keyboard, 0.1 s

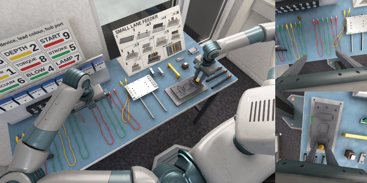R 348 859 605, 0 100 -1, -49 0 87, 32. L -220 690 315, 0 100 0, 87 0 50, 128. Base. Camera 1775, -4 85 52, 100 4 0

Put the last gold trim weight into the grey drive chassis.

R> d3 r14 w2 L> a12 f6 w7 i1 x40
